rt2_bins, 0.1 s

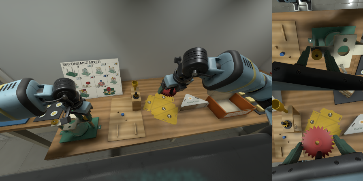R 421 -228 249, 37 3 -93, 12 -99 1, 89. L 380 220 139, -1 2 -100, 26 97 2, 41. Base. Head -8 44. Camera 101 -12 581, 71 -10 -70, -14 -99 0

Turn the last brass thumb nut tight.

0 128 128 128 128 128 128 75 128 128 128 128 127 167 159 128 128 128 128 128
